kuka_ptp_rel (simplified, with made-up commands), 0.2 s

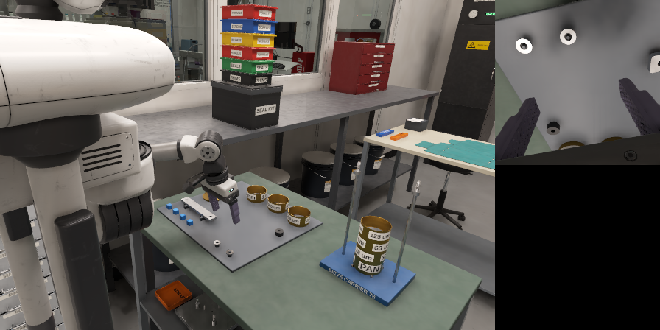R joints -87 82 83 138 101 91 134, 602 96 951, 26 -2 -97, 7 100 0, 84. Torso joints 666. Base. Camera 8 -515 1440, 69 62 -37, 68 -73 4

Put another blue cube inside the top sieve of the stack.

PTP_REL {A1 -7.03, A2 -0.45, A3 0.79, A4 -1.69, A5 -0.67, A6 -1.58, A7 8.29}
